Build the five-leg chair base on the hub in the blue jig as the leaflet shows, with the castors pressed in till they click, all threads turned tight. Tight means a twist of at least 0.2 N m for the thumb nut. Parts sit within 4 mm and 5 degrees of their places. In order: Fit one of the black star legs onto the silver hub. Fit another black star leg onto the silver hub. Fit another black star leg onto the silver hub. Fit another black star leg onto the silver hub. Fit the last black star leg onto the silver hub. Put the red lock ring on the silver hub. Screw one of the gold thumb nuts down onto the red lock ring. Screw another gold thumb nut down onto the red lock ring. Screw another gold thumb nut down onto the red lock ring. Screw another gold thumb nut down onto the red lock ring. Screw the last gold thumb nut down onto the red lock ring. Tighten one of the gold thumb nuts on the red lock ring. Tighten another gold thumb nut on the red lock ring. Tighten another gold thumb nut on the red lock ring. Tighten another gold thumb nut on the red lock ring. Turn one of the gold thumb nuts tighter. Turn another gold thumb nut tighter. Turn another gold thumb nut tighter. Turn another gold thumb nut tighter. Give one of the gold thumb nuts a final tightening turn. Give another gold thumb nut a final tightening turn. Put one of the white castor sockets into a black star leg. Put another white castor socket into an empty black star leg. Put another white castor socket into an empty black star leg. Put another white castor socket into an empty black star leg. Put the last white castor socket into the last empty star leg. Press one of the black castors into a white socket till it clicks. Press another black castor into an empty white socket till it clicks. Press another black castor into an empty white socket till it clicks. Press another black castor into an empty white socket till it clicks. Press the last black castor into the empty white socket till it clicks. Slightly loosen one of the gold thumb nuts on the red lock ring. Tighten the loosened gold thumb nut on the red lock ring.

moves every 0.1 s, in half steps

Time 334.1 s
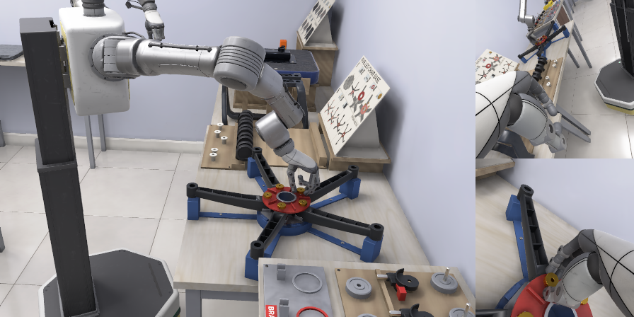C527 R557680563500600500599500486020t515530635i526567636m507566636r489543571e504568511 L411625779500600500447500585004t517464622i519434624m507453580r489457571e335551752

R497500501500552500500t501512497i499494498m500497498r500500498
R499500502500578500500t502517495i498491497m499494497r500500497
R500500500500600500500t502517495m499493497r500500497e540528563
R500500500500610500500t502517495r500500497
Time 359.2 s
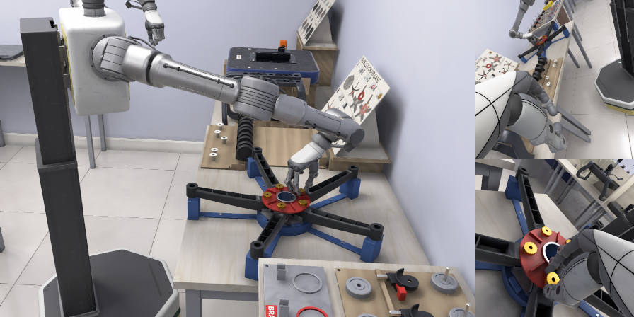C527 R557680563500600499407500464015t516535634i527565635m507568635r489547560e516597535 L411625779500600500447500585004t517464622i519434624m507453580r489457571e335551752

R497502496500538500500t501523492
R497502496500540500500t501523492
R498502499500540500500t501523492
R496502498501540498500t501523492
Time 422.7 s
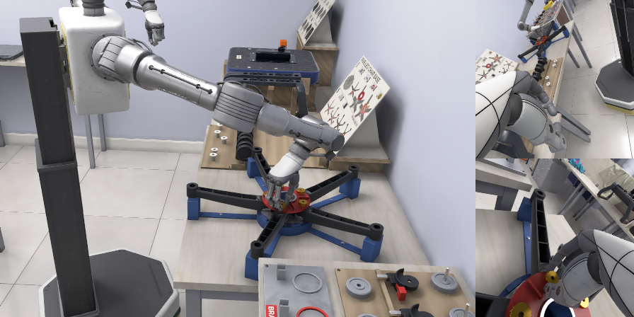C527 R541680542500600500419500441015t516537633i527569635m507567634r489544566e504594510 L411625779500600500447500585004t517464622i519434624m507453580r489457571e335551752

Rt504535484r500500497
Rt504535484r500501497
Rt504535483m498482492r500501497
Rt504535483r500501497
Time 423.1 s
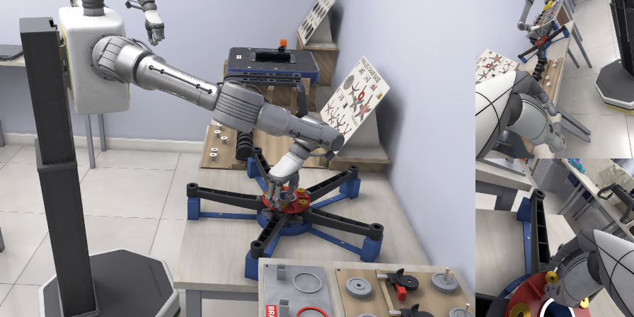C527 R540680542500600500419500441015t516536633i527568635m507566634r489545563e504594510 L411625779500600500447500585004t517464622i519434624m507453580r489457571e335551752

Rt504535483r500501498
Rt504535483
Rt504535483r500502499
R496500498t504535483
Rt504535483
Rt504536483
Rt504536483i496481493
Rt504536483
Rt504536483
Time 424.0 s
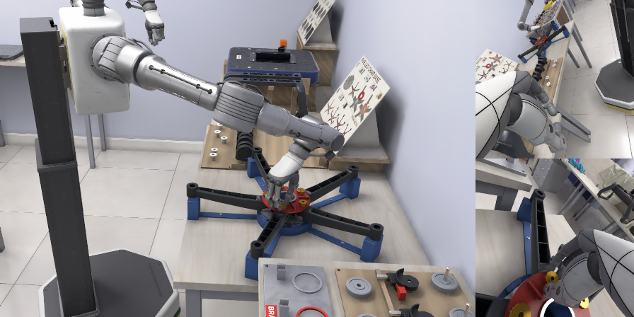C527 R540680542500600500419500441015t516536633i526568635m507566635r489547560e504594510 L411625779500600500447500585004t517464622i519434624m507453580r489457571e335551752

Rt504536483
R496500500t504536483
Rt504536483
Rt504536483m499483492
Rt504536483
Rt504536483
Rt504536483
Rt504536483
R493500501t504536483
Rt504536483
Rt504536483
Rt504536483
Rt503536483
Rt503536483
Rt503536483m500484492
R493500501t503536483
R490500501t503536483
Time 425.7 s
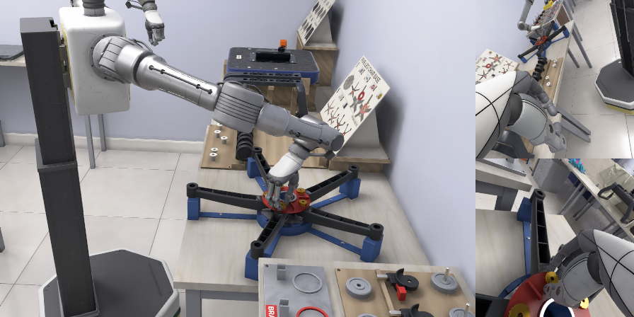C527 R540680542501600500419500441015t516535634i526568635m507566634r489547560e503594510 L411625779500600500447500585004t517464622i519434624m507453580r489457571e335551752

Rt503536483
Rt503537483
Rt503537483
Rt503537483
Rt503537482
Rt503537482
R490502501t503537482
Rt503537482m498485493
Rt503537482
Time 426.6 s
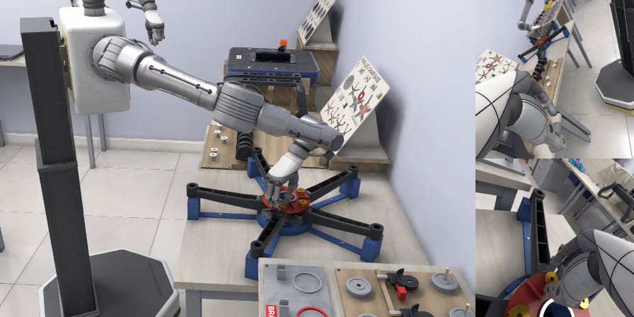C527 R540680542501600500419501441015t516535634i526568635m506565634r489547560e503593509 L411625779500600500447500585004t517464622i519434624m507453580r489457571e335551752

Rt503537482
Rt503537482
Rt502529488i498485495m500490495
Rt500510497i499495499m500497499
Rt500499500i500501500m500501500
hold
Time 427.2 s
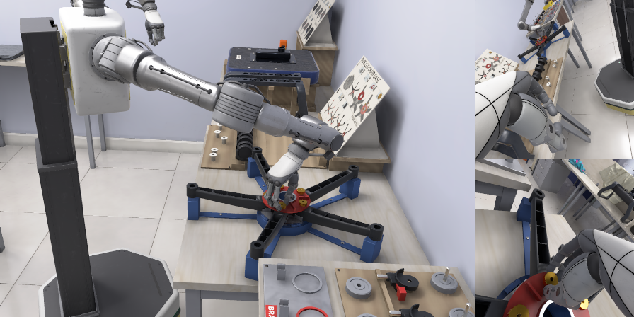C527 R540680542501600500419501441018t516532634i526569635m505564634r489547560e503593509 L411625779500600500447500585004t517464622i519434624m507453580r489457571e335551752

Ri500501500m500502500
R495502502t500501500i500501500
Rt500499499i500503500m500504500
Ri500504500
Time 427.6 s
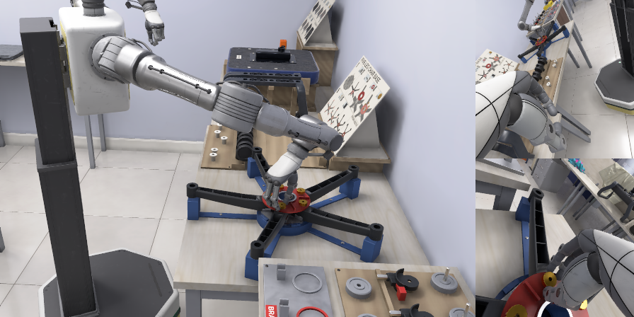C527 R539680542501600500419500441022t515531634i526571635m505567634r489547560e503594509 L411625779500600500447500585004t517464622i519434624m507453580r489457571e335551752

Rt500498499i500502500
Ri500499500
hold
Ri500498500
Rt500499501
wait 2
R503500499
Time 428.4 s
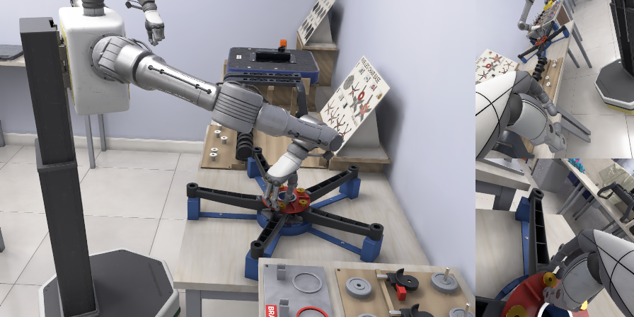C527 R539680542501600500419500441023t515530633i526570635m505569634r489547560e503594509 L411625779500600500447500585004t517464622i519434624m507453580r489457571e335551752

R508500498
R506500497t500499500
Rt500499500
hold
hold
